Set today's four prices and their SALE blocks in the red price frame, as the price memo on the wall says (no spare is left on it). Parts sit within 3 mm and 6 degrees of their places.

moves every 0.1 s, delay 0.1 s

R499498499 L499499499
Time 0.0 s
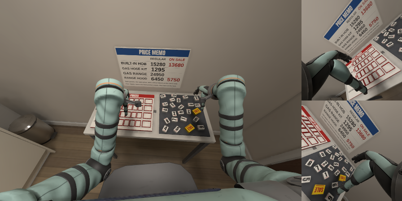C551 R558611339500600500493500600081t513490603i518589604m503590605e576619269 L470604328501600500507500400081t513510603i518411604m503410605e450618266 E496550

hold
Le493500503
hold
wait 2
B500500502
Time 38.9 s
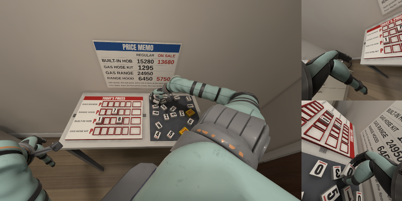C549 R511641371501600500405501531036t513515605i518563605m503564605e589581322 L416604278501600500573500431081t513510603i518411604m503410605e442620221 E453547

R465498488500455501500t500510498i499493499e466513524
R464497487500455501500t500511498e460514524
R465497487499456500500t501510498e455513524
R465497487500456500500t501509499i500494499m500497499
R465498487500456500500t501508499
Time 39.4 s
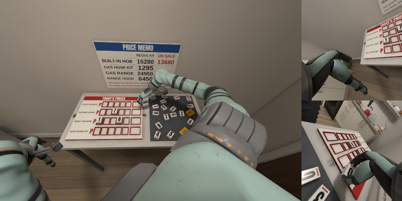C549 R492641364500600500414500449036t513515604i518563605m503564605e567588335 L416605278501600500573500431081t513510603i518411604m503410605e441620220 E453547

R465498487500456500500
R466498488500456500500i500495499
R467498488500457500500t500508499
R469499488501460500500
R476502490501468500500
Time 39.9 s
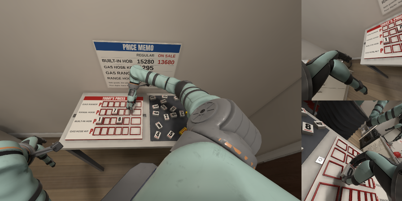C549 R473642358499600499479499402036t513515605i518563605m503564605e535588342 L416605278501600500573500431081t513510603i518411604m503410605e442620220 E453547

R483505493501478499500
R490506495501487500500
R496506497501493500500
R499504498
R500502498
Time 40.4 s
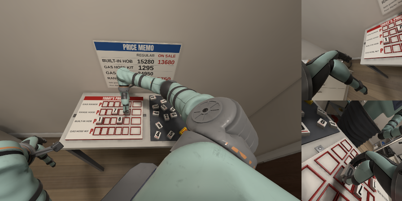C549 R468645356500600500503500400036t513515605i518563605m503564605e524589341 L417605278501600500573500431081t513510603i518411604m503410605e442620221 E453547

hold
hold
hold
R501503499500501500500
R502508499
R501510499500501500500
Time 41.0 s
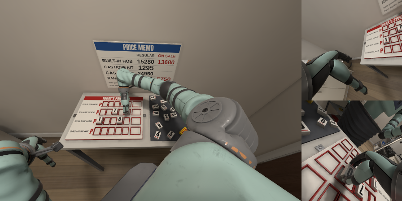C549 R468647356500600500502500400036t513515605i518563605m503564605e523590341 L417605278501600500573500431081t513510603i518411604m503410605e442620221 E453547

R500509499
R500507498
R500504498t500507499i500496500
Rt500502500i500499500m500499500
Rt500499500i500501500m500501500
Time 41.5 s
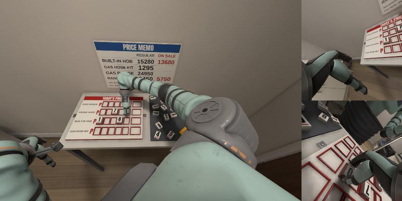C549 R468652356500600500502500400036t513515605i518563605m503564605e522591339 L417605278501600500573500431081t513510603i518411604m503410605e442620221 E453547

Rt500499500i500501500m500502501
Rt500498500i500502500m500503501
Rt500498500i500503500m500504501
Rt500495500i500505500m500507501
Rt500496500m500508501
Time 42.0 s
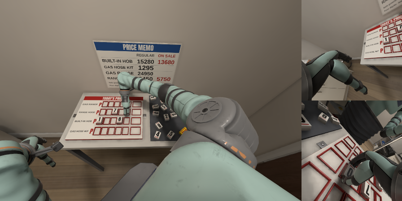C549 R468652356500600500502500400041t513512605i518566605m503564605e522591339 L417605278501600500573500431081t513510603i518411604m503410605e442620221 E453547

Rt500498500m500509501
Rm500502500
Rm500499500
hold
R501496499m500498500
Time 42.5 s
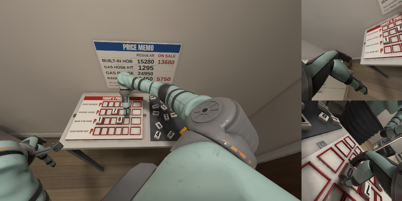C549 R468652356500600500502500400048t513509605i518569605m503571605e522591339 L417605278501600500573500431081t513510603i518411604m503410605e442620221 E453547

R501490499
R501484499
R506480499500499500500
R514479499500498500500
R527483499500496500500
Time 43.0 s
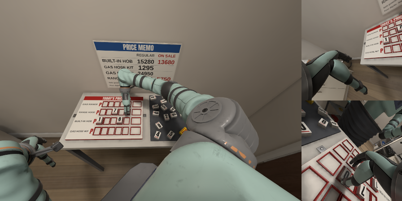C549 R471644356500600501503501400048t513509605i518569605m503570605e528588342 L417605278501600500573500431081t513510603i518411604m503410605e442620220 E453547

R540488499499494500500
R551493499499492500500
R560496500500491500500
R564498500500490500500
R563498499499490499500
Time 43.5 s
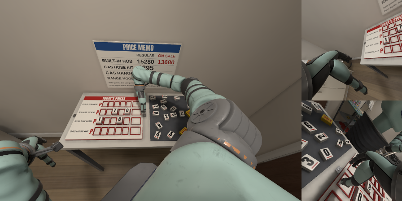C549 R500641357499600501518501402048t513509605i518569605m503570605e553584342 L416605278501600500573500431081t513510603i518411604m503410605e442620220 E453547

R563499499499490499500e543490490
R563499500499490499500
R564499500500490499500
R564499500500490500500
R564499500500490500500
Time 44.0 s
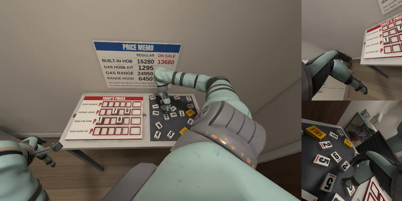C549 R534641357499600500536500407048t513509605i518569605m503570605e577576335 L416605278501600500573500431081t513510603i518411604m503410605e442620220 E453547

R564499500500490499500e533487480
R561500500500490499500e529491479
R557502500500491499500e525494479
R546505499500493499500
R534508499500495499500
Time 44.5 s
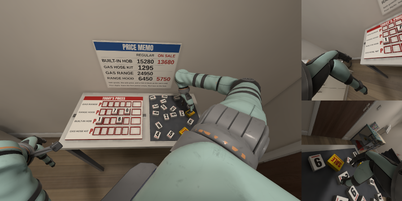C549 R565642358499600500551500414048t513509605i518569605m503570605e591571324 L416604278501600500573500431081t513510603i518411604m503410605e441620221 E453547

R520510499500497499500
R509510499
R504507499500499500500
hold
R500500499501500500500
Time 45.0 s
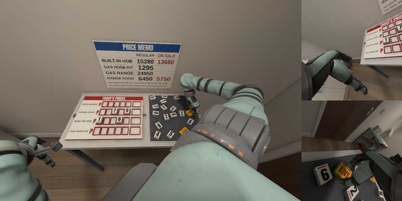C549 R571647358499600499554500416048t513509605i518569605m503570605e593575322 L416604278501600500573500431081t513510603i518411604m503410605e441620221 E453547

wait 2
R500498498
hold
R500499499
R502502499
R503506499500499500500
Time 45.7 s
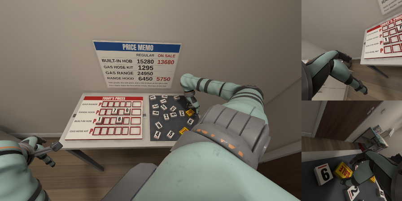C549 R571648358500600500554500416048t513509605i518569605m503570605e593575321 L416604278501600500573500431081t513510603i518411604m503410605e441620221 E453547

R502509498
R501509498t500502500i500498500m500498500
R500506499t500505500i500497500
R500504499t500502500i500498500m500498500
Rt500504500i500495500m500495500
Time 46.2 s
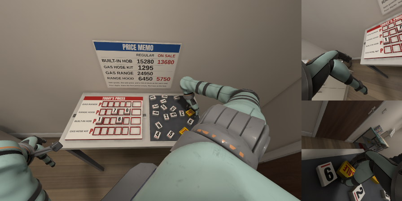C549 R572653358500600500555500416043t513512605i518567605m503568605e591580320 L416604278501600500573500431081t513510603i518411604m503410605e441620221 E453547

Rt500501500i500499500m500499500
Rt501512498i500493499m500496499
Rt500501500i500498500m500498500
Rt500505499i500496499
Rt501513498i499490499m500494499
Rt502523494i499485497m500492498
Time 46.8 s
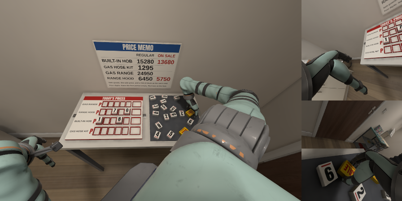C549 R572653358500600500555500416037t513514604i518564605m503565605e591580320 L416604278501600500573500431081t513510603i518411604m503410605e441620221 E453547

R500497499t501520495i499487498m500493498
R500490499t501518496m500493498
R499482499t500514497i500490498m500494498
R494477498500501500500t500511498i500491499m500495499
R486476498500503500500t500509499i500493499m500496499
